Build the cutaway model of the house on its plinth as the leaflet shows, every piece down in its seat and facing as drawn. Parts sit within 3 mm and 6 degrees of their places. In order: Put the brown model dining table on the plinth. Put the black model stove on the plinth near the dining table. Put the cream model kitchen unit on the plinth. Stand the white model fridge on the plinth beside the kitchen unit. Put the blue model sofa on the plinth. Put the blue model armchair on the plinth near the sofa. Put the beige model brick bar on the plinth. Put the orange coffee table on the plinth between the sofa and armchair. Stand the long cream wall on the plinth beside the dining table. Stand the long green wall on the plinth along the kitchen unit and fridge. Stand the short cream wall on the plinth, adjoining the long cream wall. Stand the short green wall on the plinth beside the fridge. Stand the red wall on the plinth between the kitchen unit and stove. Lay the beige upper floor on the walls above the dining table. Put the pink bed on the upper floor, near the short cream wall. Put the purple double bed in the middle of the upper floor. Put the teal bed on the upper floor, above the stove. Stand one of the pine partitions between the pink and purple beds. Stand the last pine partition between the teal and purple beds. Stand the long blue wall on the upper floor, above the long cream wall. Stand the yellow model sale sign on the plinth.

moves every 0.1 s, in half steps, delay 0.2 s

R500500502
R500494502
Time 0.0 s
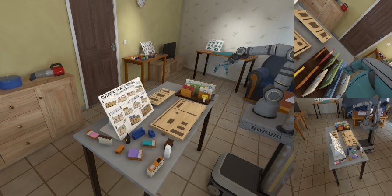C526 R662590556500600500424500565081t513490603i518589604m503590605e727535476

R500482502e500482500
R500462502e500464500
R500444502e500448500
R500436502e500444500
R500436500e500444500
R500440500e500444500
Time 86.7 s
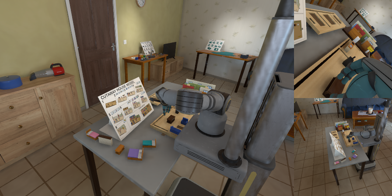C526 R537633465500600501557499582030t513518604i520561605m505560605e539559369

R478478499498486498500
R452454495498472498500
R428430492497456495500
R403404488497440493500
R383386483497428492500
R372380478497420490500
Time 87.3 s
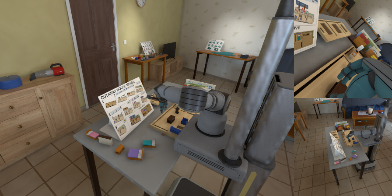C526 R529626463501600500542499591030t513518604i520561605m505560605e542556368

R367384473499416490500
R367404469499414490500
R367428467501412490500
R372456465501412490500
R374478462503410492500e506456545
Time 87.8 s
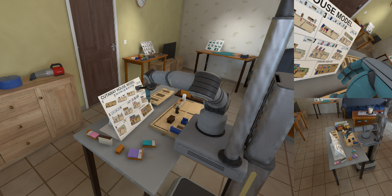C526 R503603458508600502488499599030t513518604i520561605m505560605e550544368

R381492459505410493500
R385500457505408493500
R391502456507406493500
R395502455507404493500
R404500454509402495500
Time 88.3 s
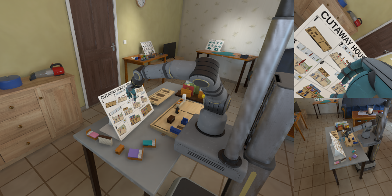C526 R481599451512599510436500577030t513518604i520561605m505560605e551535377

R412500451508402497500
R422500450508400499500
R429498447510398501500
R439498447510398503500e490492583
R445498446510398503500
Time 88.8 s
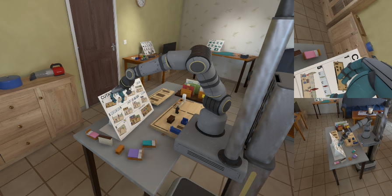C526 R460600441504597524401501514030t513518604i520561605m505560605e550528394

R454500443509396505500
R460502442507396505500
R466512441507396507500
R472526439505398509500
R478550442505404509500
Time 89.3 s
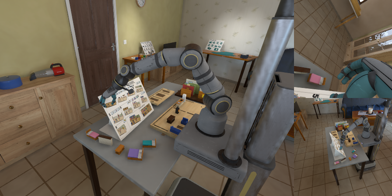C526 R449599430483595528416501445030t513518604i520561605m505560605e547528409

R481574449503414508500e447558535
R488602460501432508500e443564528
R492620473499450506500
R496630483499472504500
R499630492500486502500
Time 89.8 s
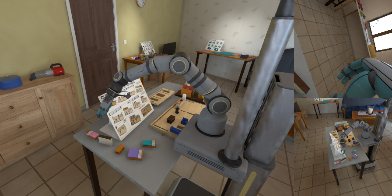C526 R444609420466593516459501409030t513518604i520561605m505560605e538537417

R500620498
R502604500
R502576502
R502552502
R502528502
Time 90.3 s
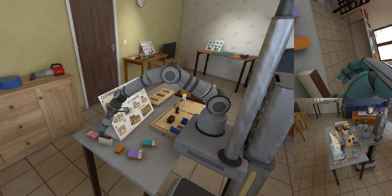C526 R443636418463592512471500404030t513518604i520561605m505560605e530550422

hold
hold
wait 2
R500506500
R500514500t500503500i500498500m500497500
R500528500i500499500m500499500
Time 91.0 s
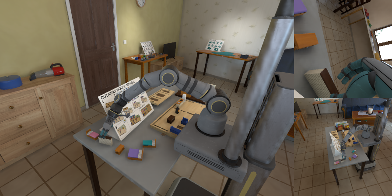C526 R443641418462592512471500404030t513518604i520561605m505560605e529553423

R500538502t501508499i500497500m500497499
R500538502t500501500i500500501m500499500
R502532500t500505499i500497499m500497499
R502518500t500498501i500499500m500500501
hold
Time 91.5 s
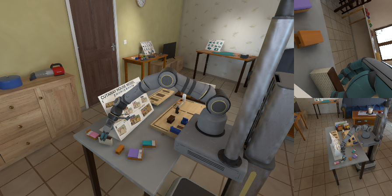C526 R443647418463592512471500404023t513523604i520559605m505558605e527557424

hold
Rt500502500i500498500m500497500
Rt500506500i500495500m500494500
Ri500495500
Rt500505500i500495500m500494500
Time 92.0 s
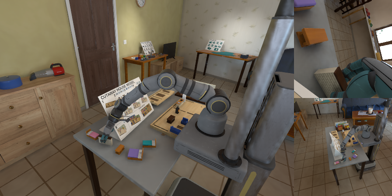C526 R443649418462592512471500404023t513522605i520557605m505557606e527559424

Rt500505500i500495500m500494500
Rt500501500i500495500m500497500
Rt500504499i500499500m500498499
Rt500510496i499497498m500496497
Rt501516494i499495497m499493496
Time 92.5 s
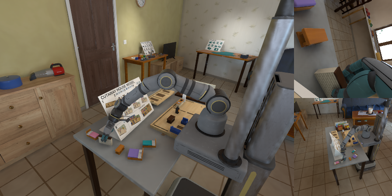C526 R443649418462592512471500404011t513527605i520551606m506550606e527558424

Rt501516494i499493497m499492496
hold
R500490500
R500480500
R500460500
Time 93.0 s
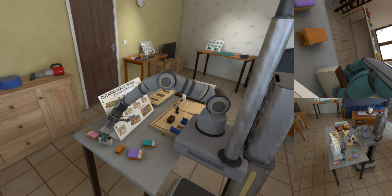C526 R443649418462592512471500404009t513529604i520551605m505550605e527559424

R502448502e508470487
R502448502
R502458500
R500474502
hold
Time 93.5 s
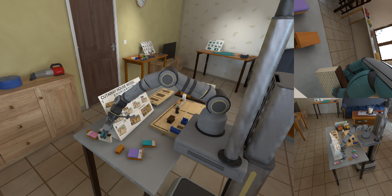C526 R443643418462592512471500404009t513529604i520551605m505550605e528554423

hold
hold
hold
R502486500
R502470502
R502440502
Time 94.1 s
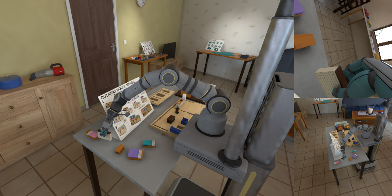C526 R443639418462592512471500404009t513529604i520551605m505550605e529552422

R502414502
R500382500
R500362500
R500350500
R502348502
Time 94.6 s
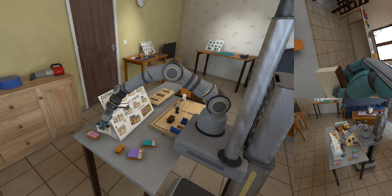C526 R443628418462592512471500404009t513529604i520551605m505550605e532546421

R502346502
R502348502498502498500e525468483
R505360511498508498500e524472485
R507376523498520500500
R514406544500540500500
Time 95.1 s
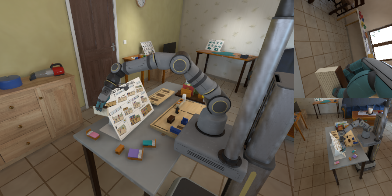C526 R443594418463592512470500405009t513529604i520551605m505550605e539536418

R521434566500562500500
R532462589500582500500
R540482603498596500500
R549492612500602500500
R556498615500604500500
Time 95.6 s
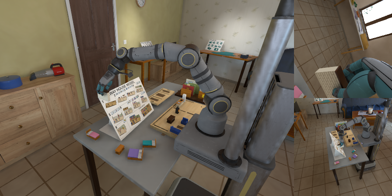C526 R447579429470592524439500421009t513529604i520551605m505550605e547529415

R567498613500604500500
R577498612500604502500
R590498608500604502500e536484459
R600498605500602502500
R613498601502598500500
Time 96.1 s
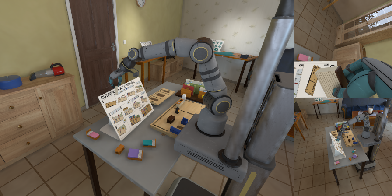C526 R460578452492593537402499481009t513529604i520551605m505550605e558521410

R621496598502594500500
R632498596502592498500e518496460
R640498593500588498500e510500459
R649498590500586498500
R656496585502582500500
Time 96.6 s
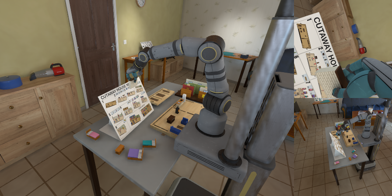C526 R481578469514593534408498540009t513529604i520551605m505550605e564519402

R662498580502580498500
R667500574502578498500
R672514567500576498500
R675534559500574498500
R679566550500574498500
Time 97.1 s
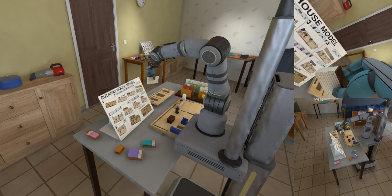C526 R513578485530593521445498583009t513529604i520551605m505550605e564520396

R682596542500572498500
R683624532502574498500
R684640524502574498500
R684648512500576498500
R682652502500576498500
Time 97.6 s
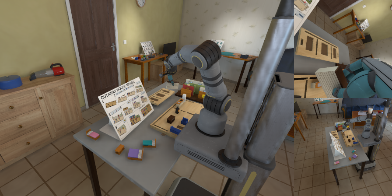C526 R548592495536593504492499600009t513529604i520551605m505550605e556524395

R667654494500572498500
R643652488500564498500
R605642487500548500500
R570626490500534500500
R537596493
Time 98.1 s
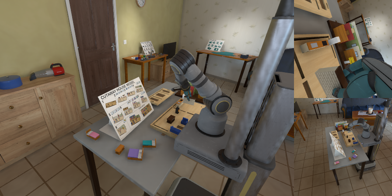C526 R585625495533593485545498589009t513529604i520551605m505550605e540535413

R517566496500508500500t500514496i498492498
R504536499
hold
hold
hold
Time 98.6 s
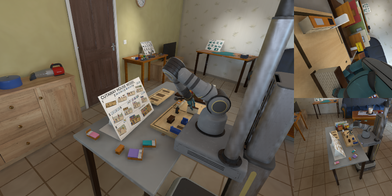C526 R591642493532593482555498583009t513528605i519550605m505550605e534546427

hold
R502502500500502502500
R504504503499504506500
R506508503501504506500
R504508503
R502508500500502502500
R500508500
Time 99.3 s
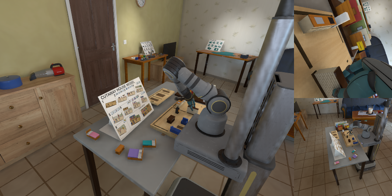C526 R592642493529594481556499583009t512528605i519550605m505550605e535546429

R500508500
R502506500
R502504500
R500504502497500495500
R498506502497500493500
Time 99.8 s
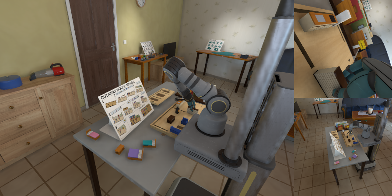C526 R592644493528594481557500582009t512528605i519550605m505550605e535546430

R497506504
R498506502498500498500
hold
hold
hold
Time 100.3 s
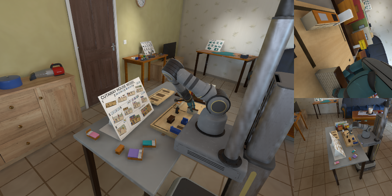C526 R592645493531593480557499582009t512528605i519550605m505550605e534549430

Rt501508498i500496499m500496499
Rt501500500i500499500m500499500
Rt500499500i500501500m500501500
Rt500499500i500502500m500502500
Rt500498500i500503500m500503500
Rt500498500i500503500m500503500
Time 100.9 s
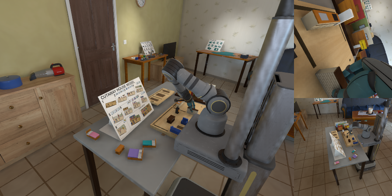C526 R592645493531593479557499582012t513526605i520551606m505551606e534548431

Rt500494500i500506500m500506500
Ri500504500m500504500
hold
Rt500499500
hold
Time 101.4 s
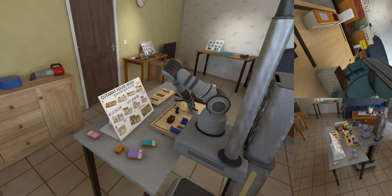C526 R592646493531593479557499582023t512521605i520557606m505557606e534549431

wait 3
R500490502
R500478500
R500456500
R498438500t500499500i500501500m500501500
R486424502500496500500t500494500i500507500m500507500
R467424503500490502500t500490500i500510500m500510500
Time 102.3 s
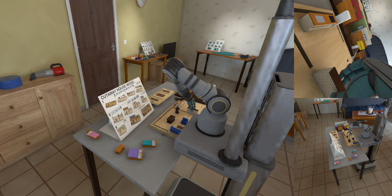C526 R592641493531593479557499582024t512521605i520558606m505557606e534547429

R437440501502482502500
R409458499501474504500t500495499
R378478495503466507500
R354490491503462507500
R339496481503460508500
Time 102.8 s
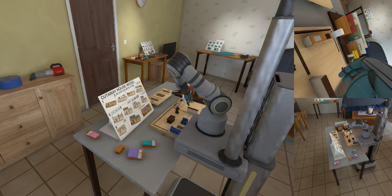C526 R582629494531594483548500588043t512512605i520567606m505567606e537538418

R335500470503460508500
R336500460503462508500
R339500451501462508500
R341500441501464508500
R344500431499464510500
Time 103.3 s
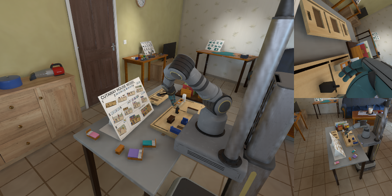C526 R550628489529595494523499597044t512511604i520567606m505567606e537538403

R350500420499464510500
R355500413499464510500
R360500405499464508500
R365500400499464508500
R372500393499462508500
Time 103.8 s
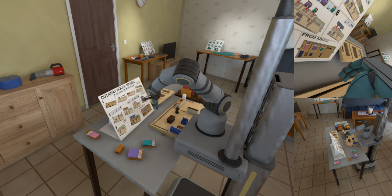C526 R518628474524597501498500600044t512511604i520568606m505567606e539539390

R379500386499460510500
R386498381497458510500
R391498375496456512500
R397498372494452511500
R406500367494448511500
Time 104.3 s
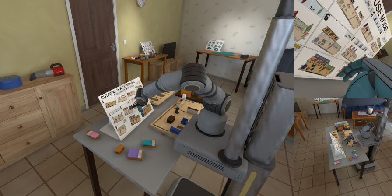C526 R495628455518598506474499597044t512511604i520568606m505567606e543541380

R416500367492442511500
R424502366490438511500
R436508368488434510500
R445518375488432510500
R459538391488436510500
